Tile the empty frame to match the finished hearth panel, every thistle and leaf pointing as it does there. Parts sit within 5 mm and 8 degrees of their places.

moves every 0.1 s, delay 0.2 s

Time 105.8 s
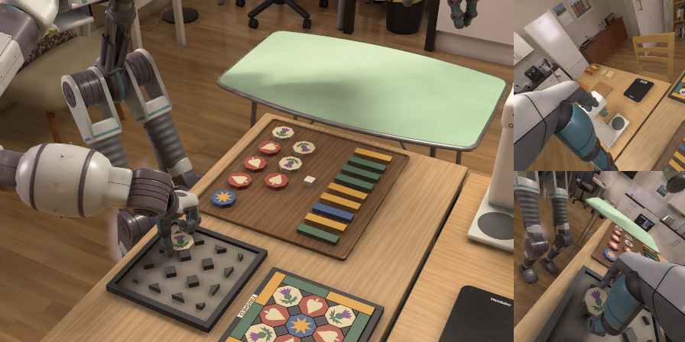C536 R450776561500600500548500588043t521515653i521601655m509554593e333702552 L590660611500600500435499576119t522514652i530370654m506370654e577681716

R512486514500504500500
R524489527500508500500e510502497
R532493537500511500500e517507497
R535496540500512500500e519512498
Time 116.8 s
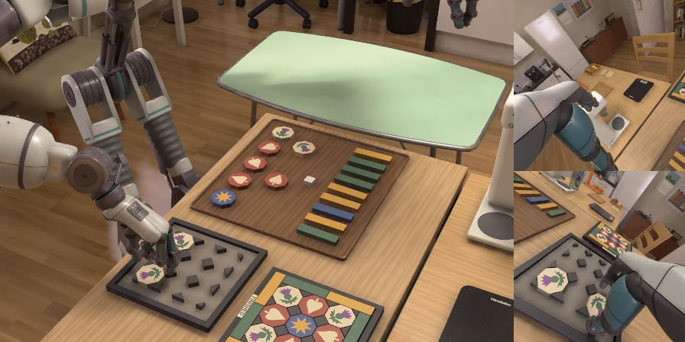C536 R438771540501600499589499454042t521515653i521601655m509554592e304688564 L590660611500600500435500576119t522514652i530370654m506370654e577681716

R526500548500492500500
R526500548500493500500
R526500548501493500500
R526500548501492500500
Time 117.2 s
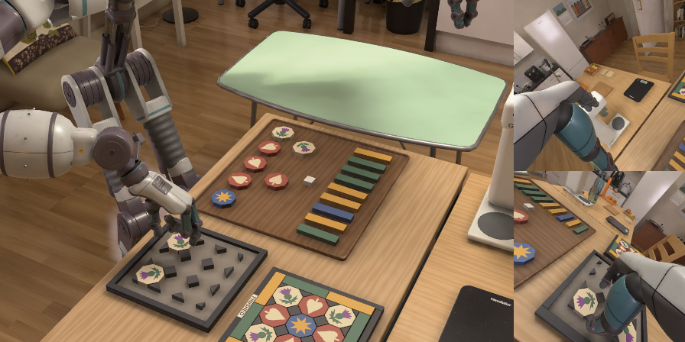C536 R449769560500600499593499464042t521515653i521601655m509554592e310698563 L590660611500600500435499576119t522514652i530370654m506370654e577681716

R526500548500492500500e530532498
R526500548500492500500e533532499
R526500548500492500500e535533501
R526500548500493500500e538534503
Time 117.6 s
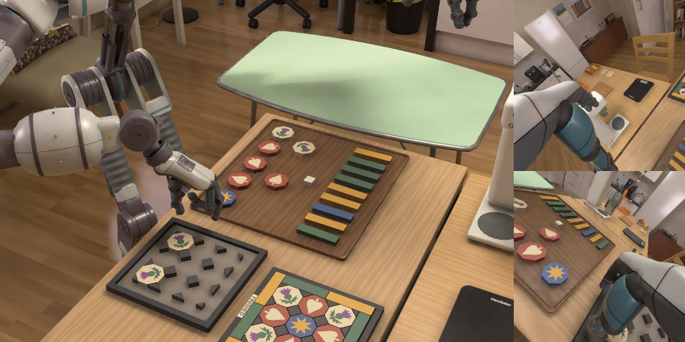C536 R460770580500600500597500474042t521515653i521601655m509554592e322712562 L590660611500600500435499576119t522514652i530370654m506370654e577681716

R526500548501493500500
R526499548501492500500
R526500548500492500500
R526500548500493500500
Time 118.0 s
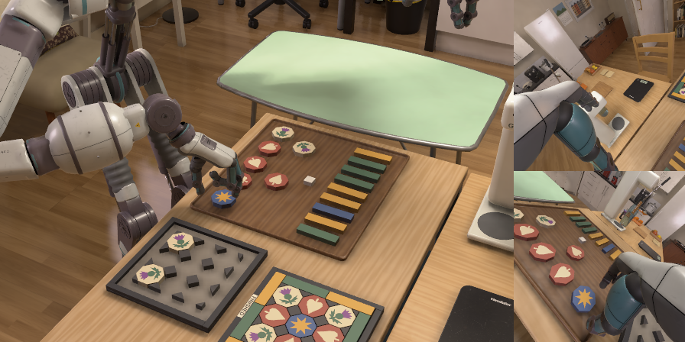C536 R472770601500600500599500485042t521515653i521601655m509554592e338726563 L590660611500600500435499576119t522514652i530370654m506370654e577681716

R526500548500493500500e546527511
R526500548500492500500e547523512
R526500547500492500500e547522514
R526500548501492500500e547522517
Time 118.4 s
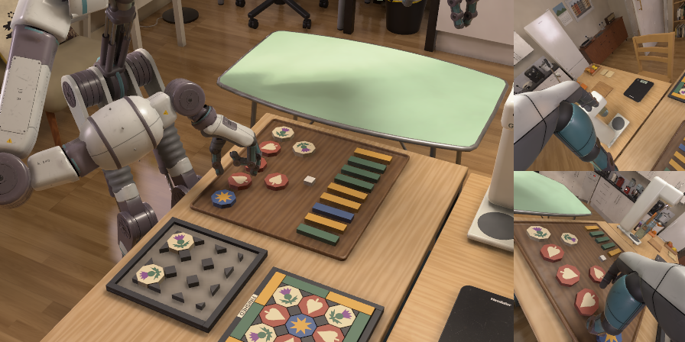C536 R483769621500600500600500496042t521515653i521601655m509554592e358740568 L590660611500600500435499576119t522514652i530370654m506370654e577681716

R526500548501493499500e547520519
R526499548500493499500e547517520
R526499548500492500500
R526500548500492500500
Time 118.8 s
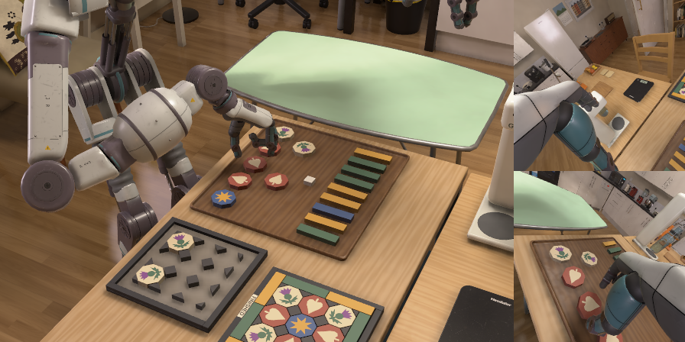C536 R493770639500600500600500506042t521515653i521601655m509554592e378749575 L590660611500600500435499576119t522514652i530370654m506370654e577681716

R526501547501493500500
R525501546501493499500e542508524
R521501541500493499500e536505520
R517502532500495499500e527503518
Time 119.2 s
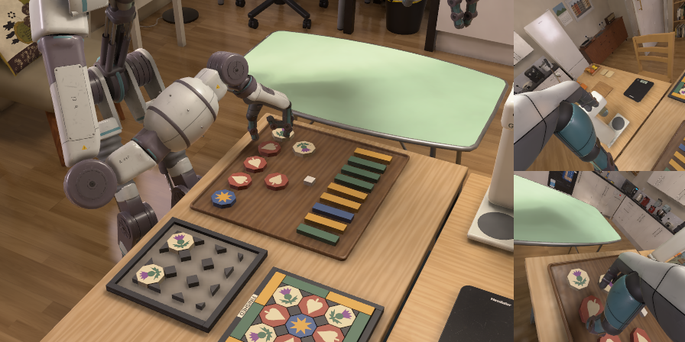C536 R504770660500600500598500517042t521515653i521601655m509554592e399755585 L590660611500600500435499576119t522514652i530370654m506370654e577681716

R510504519
R504505507501499500500
R500504501
hold
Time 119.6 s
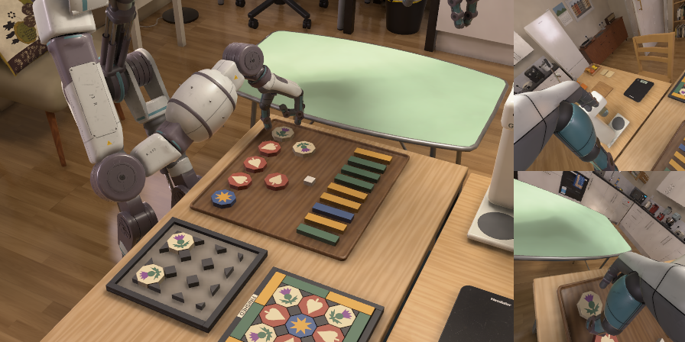C536 R513771676501600500597500525042t521515653i521601655m509554592e411756593 L591660611500600500435500576119t522514652i530370654m506370654e577681716

hold
hold
R499506500
R499511501500500499500
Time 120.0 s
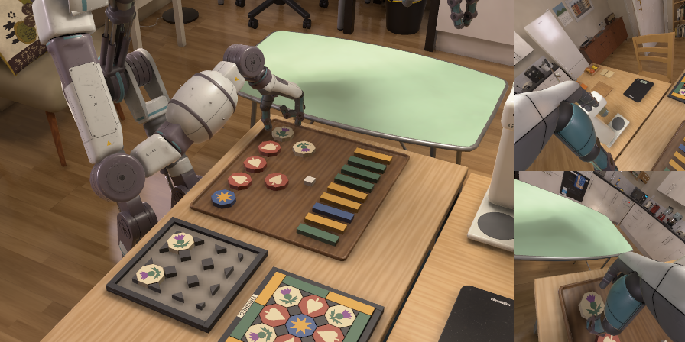C536 R513772676500600501597500526042t521515653i521601655m509554592e411757593 L590660611500600500435499576119t522514652i530370654m506370654e577681716

R499514501
R499513500
R500509499
hold
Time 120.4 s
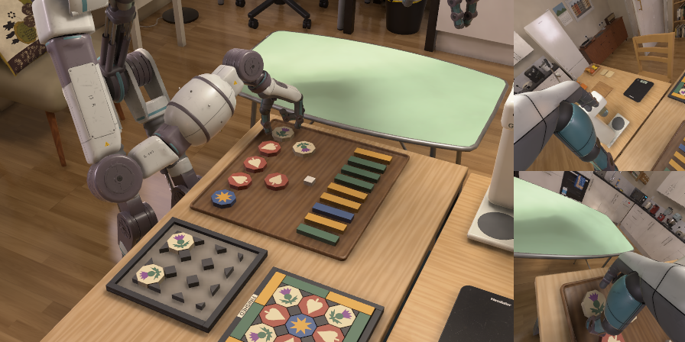C536 R513775677501600501597499526042t521515653i521601655m509554592e408758593 L590660611500600500435499576119t522514652i530370654m506370654e577681716

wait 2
Rt500503500i500497500
Rt500505500i500495500
Ri500495500
Rt500504500i500495500
